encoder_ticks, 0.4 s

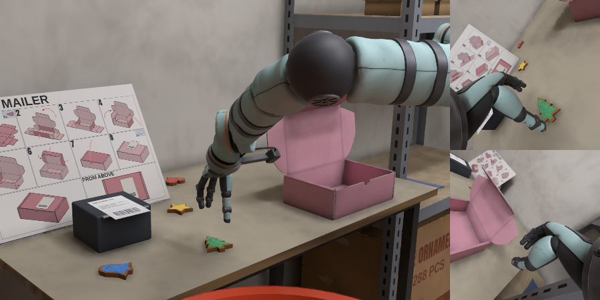R joints 91 83 -83 109 89 -38 43, 561 -227 230, 15 16 -98, 89 41 20, 29, tips 13 18 104, 18 60 105, 3 60 105. L joints 74 86 -90 96 88 -30 30, 542 390 76, 0 0 -100, -97 25 0, 77, tips 13 6 105, 18 -84 106, 3 -84 105. Torso joints 238. Base. Camera -271 1108 471, 72 -65 -25, -67 -74 1
3078,2995,1100,3294,3062,1615,2537,29,13,18,104,18,60,105,3,60,105,2886,3023,1029,3140,3045,1708,2385,77,13,6,105,18,-84,106,3,-84,105,238,0,0,2048

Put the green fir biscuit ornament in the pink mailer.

3078,2994,1100,3293,3063,1615,2537,29,13,18,104,18,60,105,3,60,105,2853,2994,1027,3112,3015,1745,2378,80,13,8,105,18,-86,106,3,-86,105,238,0,0,2048
